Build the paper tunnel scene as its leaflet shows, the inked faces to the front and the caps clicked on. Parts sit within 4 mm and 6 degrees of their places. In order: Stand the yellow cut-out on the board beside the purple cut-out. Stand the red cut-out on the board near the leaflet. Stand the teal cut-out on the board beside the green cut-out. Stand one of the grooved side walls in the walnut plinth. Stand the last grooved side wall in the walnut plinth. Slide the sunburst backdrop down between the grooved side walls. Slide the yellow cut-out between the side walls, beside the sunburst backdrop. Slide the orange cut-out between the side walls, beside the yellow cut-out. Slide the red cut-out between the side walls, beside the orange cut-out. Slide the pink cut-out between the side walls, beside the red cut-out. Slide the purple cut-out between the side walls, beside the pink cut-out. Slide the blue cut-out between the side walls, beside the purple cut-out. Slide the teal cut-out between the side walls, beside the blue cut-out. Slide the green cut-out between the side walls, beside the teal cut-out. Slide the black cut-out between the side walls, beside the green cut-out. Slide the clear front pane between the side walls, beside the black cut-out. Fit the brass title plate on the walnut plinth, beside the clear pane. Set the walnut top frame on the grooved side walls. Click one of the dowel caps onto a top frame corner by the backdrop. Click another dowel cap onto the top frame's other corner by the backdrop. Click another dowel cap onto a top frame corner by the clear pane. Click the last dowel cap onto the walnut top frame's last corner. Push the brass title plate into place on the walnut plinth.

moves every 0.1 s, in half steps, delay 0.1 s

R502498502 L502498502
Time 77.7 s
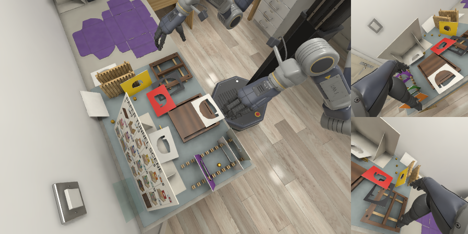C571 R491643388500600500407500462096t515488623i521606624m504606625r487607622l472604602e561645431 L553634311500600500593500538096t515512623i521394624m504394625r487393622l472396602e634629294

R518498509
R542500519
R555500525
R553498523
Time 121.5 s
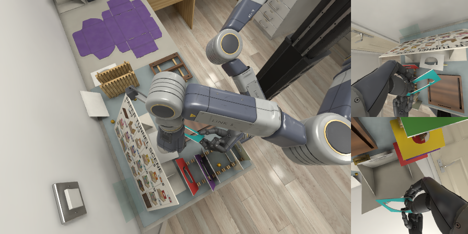C571 R519645285405474518471547417000t516539624i524552625m507553625r490543556l478541551e535606349 L497627284535586537536452580000t515460624i525449625m505448624r490460561l479460555e565579268

R544510496498500498500t500497499i500503499m500503499
R543510511494502487500t500497500i500504500m500504500 Lr500499497l500499498
R524502530487502472500t500492501i500510501m500510500r500498504l500500503
R497496553478502457500i500510501r500499504l500499503
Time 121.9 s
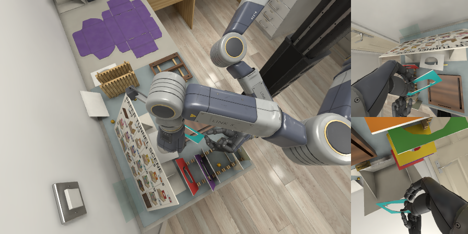C571 R526647285404481520473547416006t515535623i524556624m507557625r490543556l478541551e539608347 L497627284535586537537452579000t515460624i525449625m507448624r491459558l479459553e565579268

R474490572472504446500r500498507l501498506 L503502504498502500500r499499499l500499499
R463486580469506440500t500497500m499502500l500499503 L520510498497506505500e520502476
R464484582469506440500r500500503l500500502 L543522490495512509500e548508451
R466486581469504440500i499501500r500500502l500500502 L568534482494520513500r500498499e572518434
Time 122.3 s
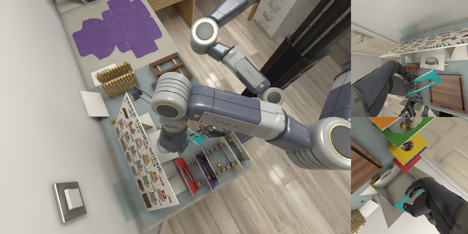C571 R521647300406525521488536407020t515529624i524565625m506565625r490540563l478540556e520608361 L499628283534588534540454579000t515460624i525449625m507448624r490458556l478458551e567579266

R466486581469504439500r500500502 L585542475491526518500e591524429
R464488582471504438500r500500502 L593546473491528520500
R460490584471504440500l501500501e475532679 L595550477491530520500
R458490585469506440500r500500501l501500501e503534686 L595550477489530520500
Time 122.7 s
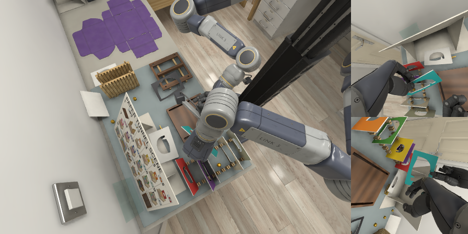C571 R514647317428568512499516401022t515528624i523565625m506565625r490541565l478540558e505613393 L517638277527594522560465572000t515460624i525449625m507448624r490457556l478458551e587584250

R460492582469506440500e530538681 L597550475489530520500
R463494578472504444500 L597552475491530520500
R466494569475504450500 L595550475491530518500t504476489i496512495
R473494554481502461500 L589548474491526518500
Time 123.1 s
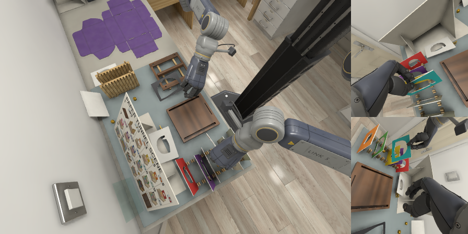C571 R508646332459591498498497400022t515528624i523565625m506565625r490540566l479540559e511621431 L534649271517598511577479560000t515460624i525449625m507448624r490457556l478458551e616591242

R482496536487502474500 L577546478493522516500e628526522
R491500518494502487500 L550542487496516511500
L525538493497508505500
L508522499
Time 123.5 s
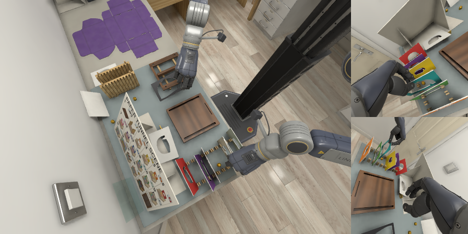C571 R505645340479597487495486401022t515528624i523565625m506565625r490540566l479540559e519624445 L550660266507600504588492546000t516460624i525449625m507448624r490457556l478458551e642597246

L502508500500500500500
L502500502
hold
hold
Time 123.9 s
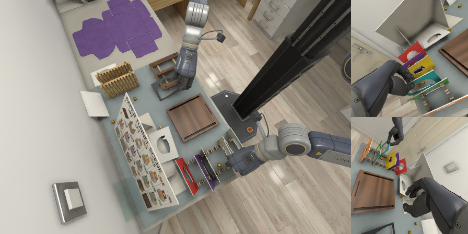C571 R504646340479597488495486401022t515528624i523565625m506565625r490540566l479540559e519624445 L551662266507600503589493546000t516460624i525449625m507448624r490457556l478458551e644599247

hold
hold
R502498500 Lt504476489i495513494
hold
hold
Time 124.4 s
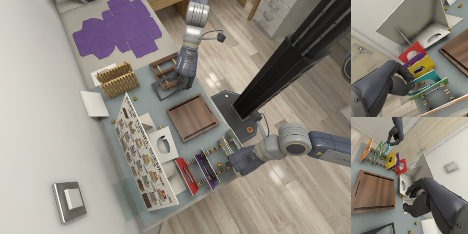C571 R505646339479597488495486401022t515528624i523565625m506565625r490540566l479540559e519624445 L551662266507600503589493546000t516460624i524449625m507448624r490457556l478458551e644599247

hold
L502516502500494500500
L502536500498488500500
L500546500
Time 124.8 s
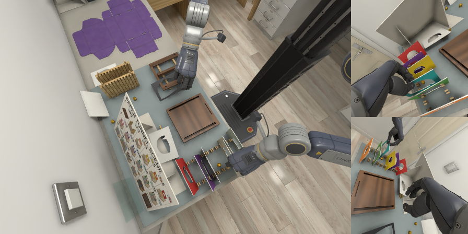C571 R505645339479597488495486401022t515528624i523565625m506565625r490540566l479540559e519624445 L551663266507600503588493547000t516460624i523449625m507448624r490457556l478458551e644601247

L500544502e495524505
L502536502500500500500
L502526502
L502514502
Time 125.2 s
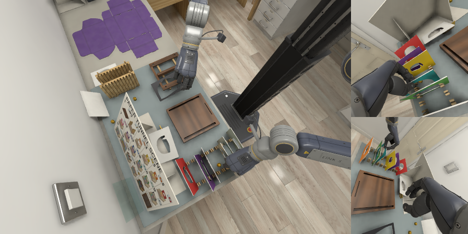C571 R505645339479597488495486401022t515528624i523565625m506565625r490540566l479540559e519624445 L551673266507600503586493550000t516460624i523449625m507448624r490457556l478458551e643606248

L502504502
hold
hold
Rt500496500i500504500m500504500 Lt502488496i498507498m499505498
Lt499500500i500501500m500501500
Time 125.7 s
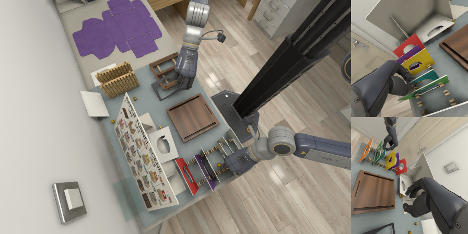C571 R505646339479597488495486401022t515528624i523565625m506565625r490540566l479540559e519624445 L551675266507600503586493551000t516460624i523449625m507448624r490457556l478458551e643608249

Lt500501500i500499500m500499500
R499500504 L502496502t500502499i500497499m500497499
R477506510501496504500 L500478502t501503499i500496499m500496499
R453512519501490506500 L500458502t500505500i500492500m500494500r500501502l500501501
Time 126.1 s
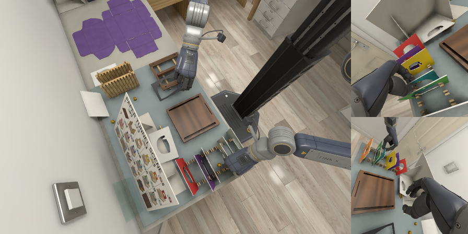C571 R505646340479597488495486401029t515525624i523569625m506569625r490540566l479540559e519624445 L551674266507600503586493550001t515462624i523447626m507446624r490457556l478458551e643608249

R428516529502484510500 L500450502t500504501r500504504l500500503
R409516538502480514500 L500456502i500496500m500497501r500501505l500501504
R401504548503478516500 L500472502r500501503e495478493
R400490554503476518500 Lm499500501r500499504l501503504
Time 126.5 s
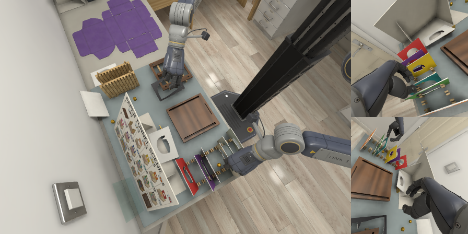C571 R490649345473595487507488401029t515525624i523569625m506569625r490540566l479540559e520622449 L551665266506600503586493551012t515467624i523440625m507440625r490459560l478459554e643603247

R400488556503474518500e492476510 Ll501502503
R400496554503474518500e487480498 Lr500499503l501501503
R397504549503476518500e483488485 Lr500500502
R396512545503476518500e475488474
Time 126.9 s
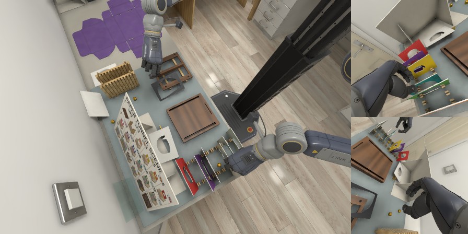C571 R467647357464592483526492404029t515525624i523569625m506569625r490540566l479540559e519617451 L551664266506600503586493551012t515467624i523440625m506440626r490459564l479461558e643601247

R398522541503476516500e469488463 Lr500501501l500500501
R400532534503480516500e467490453 Lr500501501
R418550517502486512500e468496445
R437564501501492508500e473504442
